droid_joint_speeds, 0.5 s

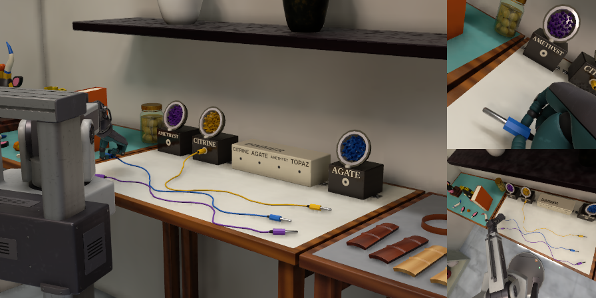R joints -23 85 15 -19 -51 53, 627 214 42, 7 21 -98, 95 -31 0, 0, tips 18 34 104, 19 60 104, 7 33 79, -8 30 71, -17 30 62. Torso joints 695. Base. Camera -1407 -1095 674, 89 38 -24, 39 -92 -1

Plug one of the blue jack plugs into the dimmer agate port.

[0.26, 0.05, -0.015, -0.24, -0.21, 0.46, 1.00, 0.000, 0.000, 0.000, 0.000, 0.000, 0.000, 0.000, -0.003, -0.010, 0.001, -0.003, -0.009, -0.001, 0.002, -0.004, 0.000, 0.000, 0.000, 0.000]
